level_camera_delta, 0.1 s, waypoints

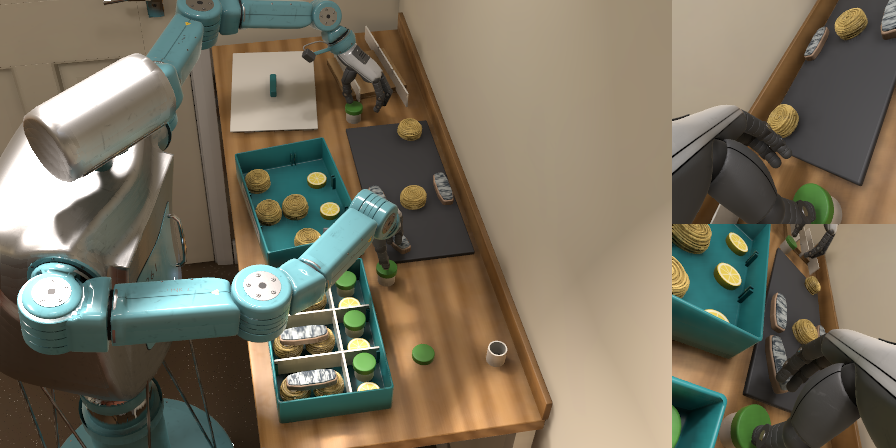R 106 1327 1231, 16 99 -5, 23 1 97, 51, tips 15 14 124, 21 80 125, 4 80 125. L 66 1327 1691, -1 100 0, -93 0 36, 51, tips 15 -14 124, 21 -80 126, 4 -80 125. Base. Camera 1386, 0 71 70, 100 0 0

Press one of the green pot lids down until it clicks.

R501502506499500495499t500500500i500499500m500499500 L506501498500499500501t500500500i500499500m500500500 B500500500
